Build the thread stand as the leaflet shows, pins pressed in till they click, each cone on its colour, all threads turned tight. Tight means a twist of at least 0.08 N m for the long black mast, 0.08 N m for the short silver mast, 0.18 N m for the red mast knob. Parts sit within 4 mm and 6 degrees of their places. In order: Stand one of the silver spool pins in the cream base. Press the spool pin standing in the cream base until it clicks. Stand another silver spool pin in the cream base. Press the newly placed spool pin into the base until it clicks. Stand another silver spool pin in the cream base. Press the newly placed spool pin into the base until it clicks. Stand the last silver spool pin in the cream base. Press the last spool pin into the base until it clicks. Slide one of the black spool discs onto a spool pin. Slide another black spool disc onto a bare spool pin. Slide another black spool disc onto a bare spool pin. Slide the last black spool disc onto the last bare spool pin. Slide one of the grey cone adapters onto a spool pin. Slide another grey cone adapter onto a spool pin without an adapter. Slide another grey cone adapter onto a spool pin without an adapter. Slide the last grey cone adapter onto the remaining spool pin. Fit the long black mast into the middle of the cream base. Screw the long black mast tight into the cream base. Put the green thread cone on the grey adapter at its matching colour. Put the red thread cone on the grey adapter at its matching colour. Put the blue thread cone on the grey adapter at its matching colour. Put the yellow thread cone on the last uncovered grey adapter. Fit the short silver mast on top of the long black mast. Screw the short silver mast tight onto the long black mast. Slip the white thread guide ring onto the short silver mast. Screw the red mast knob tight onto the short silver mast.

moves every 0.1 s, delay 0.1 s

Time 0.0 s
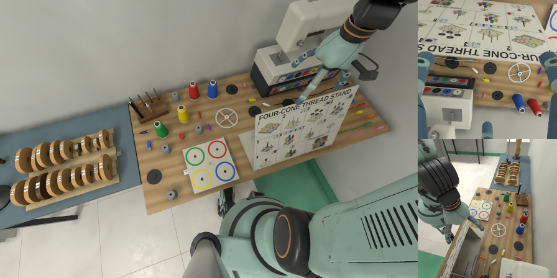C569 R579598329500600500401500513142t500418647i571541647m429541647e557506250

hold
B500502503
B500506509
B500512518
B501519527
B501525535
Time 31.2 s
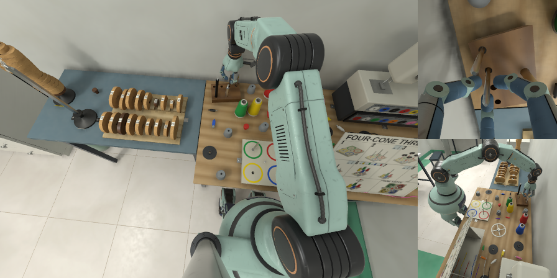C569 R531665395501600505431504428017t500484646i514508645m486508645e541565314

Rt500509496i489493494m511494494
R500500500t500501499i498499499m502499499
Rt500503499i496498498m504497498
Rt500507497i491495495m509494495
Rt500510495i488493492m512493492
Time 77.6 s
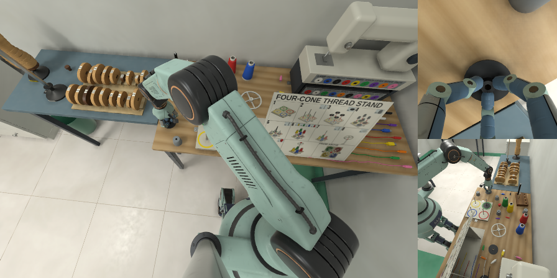C569 R451680343500600500403500475014t500485646i514509646m489507645e499562295

R522468488500503500500
R533466483500504500500
R539467480499505500500t500512494i486490492m513492492
R540470479499505500500
R541472479499505499500
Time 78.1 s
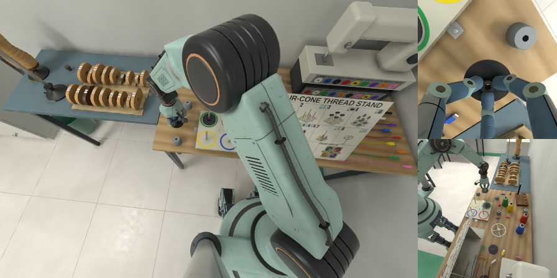C569 R465664335499600500402499482014t500485646i514508646m489507645e508544290

R542472478500505499500m512491492
R542473478500505499500
R543475478499505499500
R541483479499504500500
R537490480499504500500
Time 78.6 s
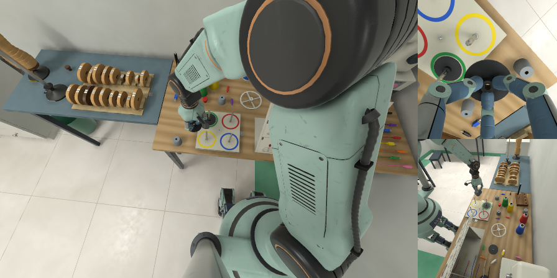C569 R488650323500600501400500491014t500485646i514508646m489507645e524525279

R528498485499503499500
R518502491
R508502496
hold
hold
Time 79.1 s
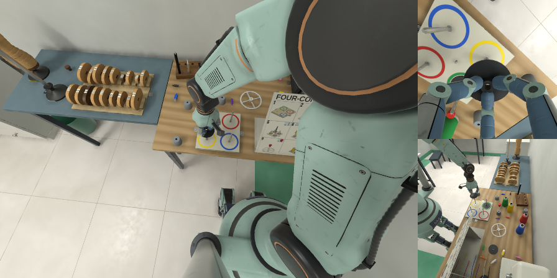C569 R499649317500600500400500495014t500485646i514508646m489507645e531519274

hold
R500504501
R501508501
R501512500t499513493m511491493
R500516500
R500522500
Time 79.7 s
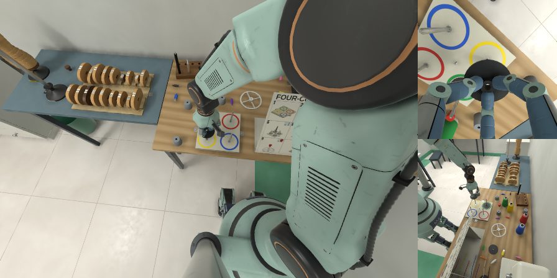C569 R499653317500600500400500495013t500485646i514508646m489507645e529521277

R500528501
R500534500
R500536500
R500533500
R500527500
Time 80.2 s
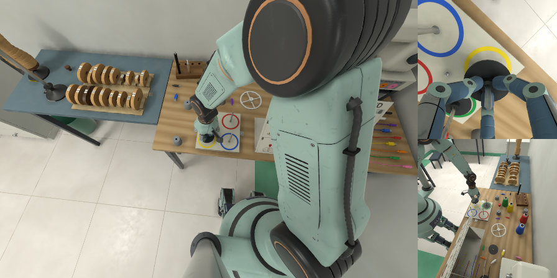C569 R499668317500600499400500495014t500485646i514508646m489507645e525529285

R500519500
R500512500
hold
R500501500
hold
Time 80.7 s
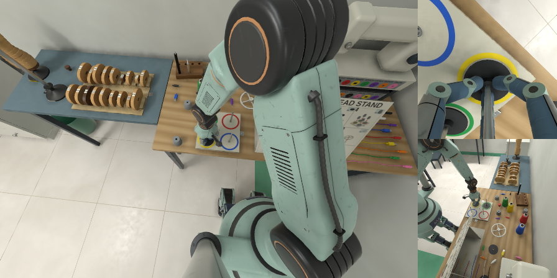C569 R499678318500600500400500494014t500485646i514509646m489507645e522536291

Rt499513493i487489491
Rt499510495i490492494m508493495
Rt500503498i496497498m503498498
Rt500499500i501501500m499501500
Rt500497500i503502500m497502500
Rt500496500i504502500m497502500
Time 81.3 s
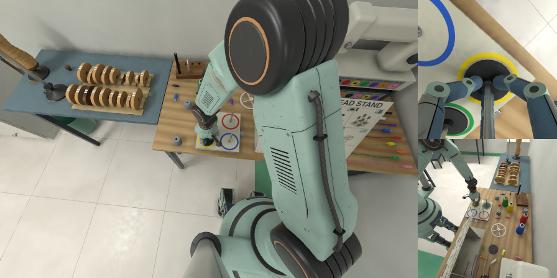C569 R499678318500600500400500495018t500483646i515510646m487508646e521536291

hold
Ri501501500m497502500
Rt500499500
Rm498501500
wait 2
R500487500
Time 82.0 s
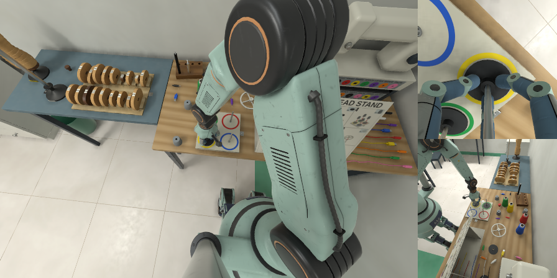C569 R499678318500600500400500495025t500480646i518511646m483510646e521536291

R500472500
R500457500t500499500i501500500
R500448501500501500500t500495501i505502501m495502501
R503447509500503500500
R506454520500505500500m496502501
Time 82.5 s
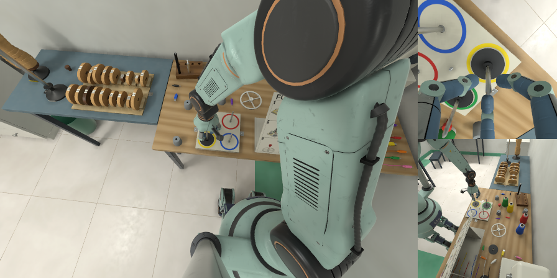C569 R499658318500600500400500496029t500477646i520512646m481511646e527525281

R512472535500507500500t500498500
R517491548500510500500m499501500
R522504553499511500500
R525508553500512499500
R529511550501511499500
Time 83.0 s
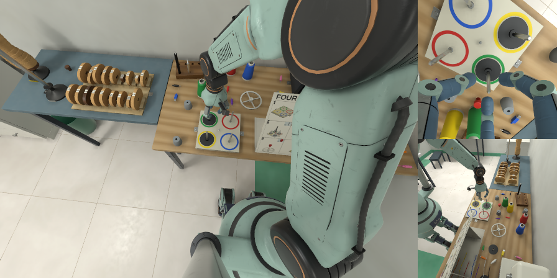C569 R508649340500600499401500512035t500474647i522513647m478513646e534524283

R531512547501511500500
R536513544501512500500
R539514541501512500500
R543514536501511500500
R545514531501511500500
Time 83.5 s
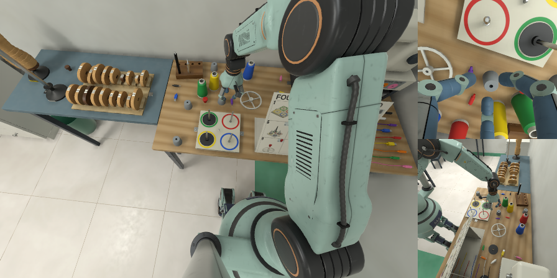C569 R527656363500600500406500533035t500474647i522513647m478513646e540536297

R550514526500511499500
R552515521500511499500
R553514514501511500500
R555514509501511500500
R556513504501511499500
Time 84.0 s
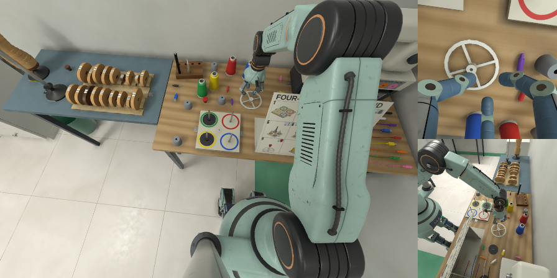C569 R555663374499600500415500552035t500474647i522513647m478513646e553547306

R556513499500512499500
R556512495500512500500
R556512492500511500500
R554511489501511499500
R548510487500510499500
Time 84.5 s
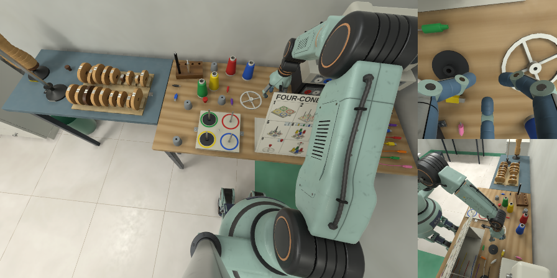C569 R585670372499600500427500569035t500474647i522513647m478513646e568552307

R536507489500507499500
R525505492500504500500
R514502495500502500500
hold
hold
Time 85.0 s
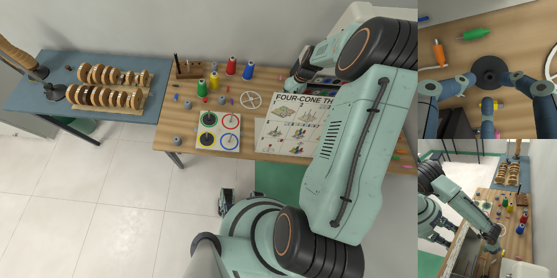C569 R600673367500600500434500576035t500474647i522513647m478513646e577554306

hold
hold
R498510503
R497520504
R498523503
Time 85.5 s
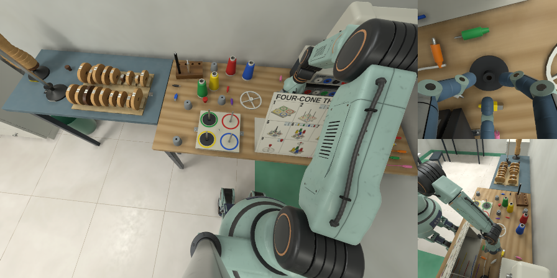C569 R599677368500600500434500576035t500474647i522513647m478513646e577557307

R500518502
R500511500
hold
hold
R500501500t500505500i496497500m504498500
hold
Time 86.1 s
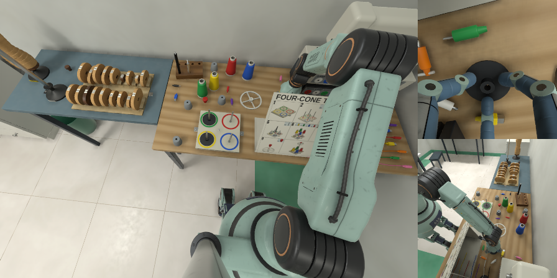C569 R599682369500600500434500576035t500474647i522513647m478513646e578560309

Rt500505500i496497500m504498500
Rt500505500i495498500m504498500
Rt500505500i495498500m504498500
Rt500505500i496498500m504498500
Rt500505500i496497500m504497500
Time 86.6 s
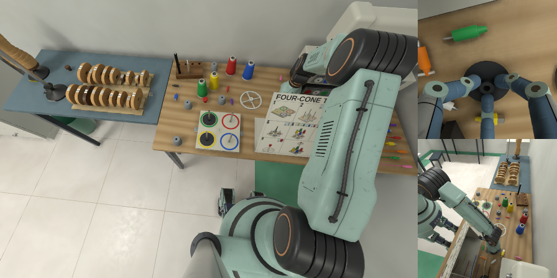C569 R599682369500600500434500576022t500482647i516510647m483510646e578560309

Rt500499500i496497500m504497500
Rt500499500i495497500m500499500
Rt500504498i496498498m504498498
Rt500510496i491495494m510495494
Rt500515494i486492491m516491491
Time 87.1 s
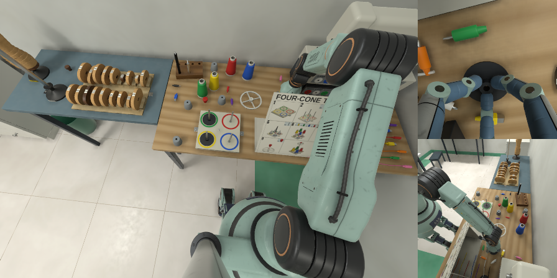C569 R599682369500600500434500576016t500484647i513507647m485508647e578560309

Rt500514494i484491490m517490490
hold
Rt500512494
Rm516490491
hold
R499499500
R495490502500499500500
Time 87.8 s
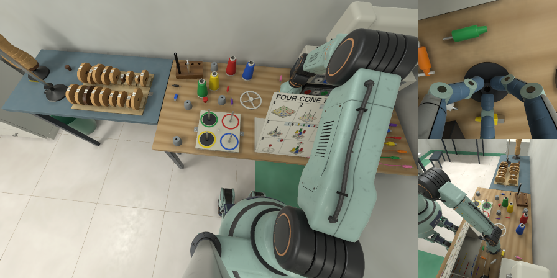C569 R599682369500600500434500576013t500486646i512507646m486508646e578560309

R489479505500498500500i484493491m517490490
R474474510500495500500
R460475514500492500500
R450478514500490500500
R448481511500490500500
